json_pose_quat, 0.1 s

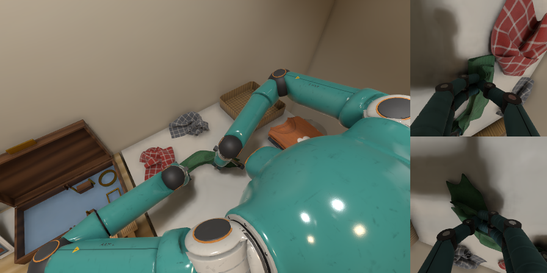R 351 20 832, 37 -9 -93, -36 90 -23, 0, tips 0 -4 146, 12 7 147, -12 5 147. L 395 185 831, 48 -22 -85, 88 9 47, 0, tips 0 6 146, 12 -7 147, -12 -7 147. Base. Camera 1 254 1545, 55 -27 -79, -53 -85 -8
{"right": {"position": [0.351, 0.020, 0.832], "rotation": [0.173, -0.203, 0.960, -0.083], "gripper": 0.000, "thumb": [0.000, -0.004, 0.146], "index": [0.012, 0.007, 0.147], "middle": [-0.012, 0.005, 0.147]}, "left": {"position": [0.395, 0.185, 0.831], "rotation": [0.256, 0.668, 0.693, 0.090], "gripper": 0.000, "thumb": [0.000, 0.006, 0.146], "index": [0.012, -0.007, 0.147], "middle": [-0.012, -0.007, 0.147]}, "base": [0.000, 0.000, 0.000]}

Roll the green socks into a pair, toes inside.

{"right": {"position": [0.352, 0.021, 0.832], "gripper": 0.010, "thumb": [0.000, -0.019, 0.145], "index": [0.012, 0.019, 0.146], "middle": [-0.012, 0.019, 0.146]}, "left": {"position": [0.395, 0.184, 0.831], "rotation": [0.255, 0.669, 0.692, 0.089], "gripper": 0.015, "thumb": [0.000, 0.022, 0.145], "index": [0.012, -0.022, 0.147], "middle": [-0.012, -0.022, 0.147]}}
